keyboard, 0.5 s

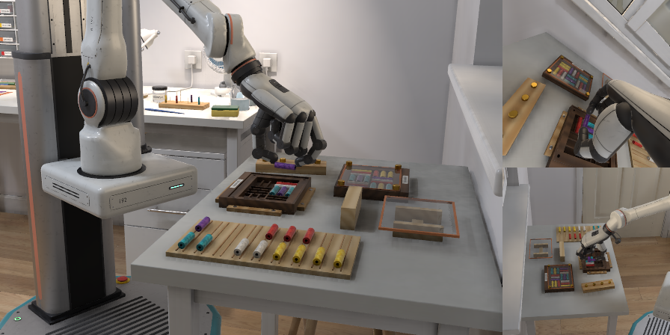R 74 325 1178, -1 100 -1, 93 0 -38, 21, tips 24 37 155, 24 94 156, 9 64 89, -14 60 80, -31 59 72. Base. Camera 377, 0 27 96, 100 -1 0

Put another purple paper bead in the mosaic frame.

> d5 f17 w11 q6 x15
